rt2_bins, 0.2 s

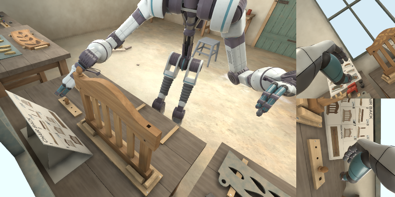R 651 -503 851, 23 -66 -72, 94 33 -1, 44, tips 21 25 153, 33 90 154, 9 91 154. L 462 474 1065, 73 -26 -63, -58 24 -78, 51, tips 21 -22 153, 33 -94 154, 9 -94 155. Base. Camera 1083 277 1465, -69 -33 -65, -49 87 7

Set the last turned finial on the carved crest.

0 121 120 108 119 123 125 160 128 128 128 128 128 128 128 128 128 128 128 128 128 128 128 147 128 128 128 128 128 128 128 128 128 128 128 128
